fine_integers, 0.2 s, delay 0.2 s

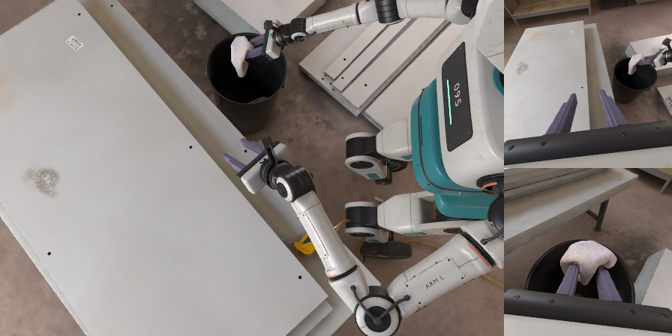R 599 -449 499, 70 -7 -71, -10 -100 0, 32. L 584 55 825, 52 -48 -71, -68 -73 0, 50. Camera 547 399 1827, -1 -29 -96, -100 -7 3
59854,-44879,49926,28691,-1410,11784,3235,58366,5495,82510,24807,-9777,10282,5015

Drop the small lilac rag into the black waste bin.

59881,-44960,49858,28676,-1412,11786,8582,58370,5498,82507,24813,-9774,10270,5015
